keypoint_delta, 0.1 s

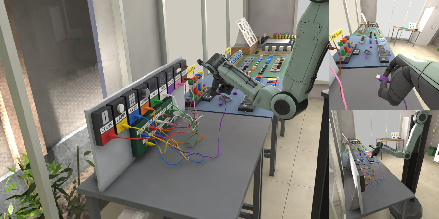R 220 508 1438, -26 90 34, 79 0 61, 3, tips 22 40 129, 25 70 131, 8 54 76, -13 52 67. Base. Camera 1550, -3 36 93, 100 8 0

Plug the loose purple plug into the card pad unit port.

R478488509496500494486500491t502509496i502491495m500500500r500500500 B500500500
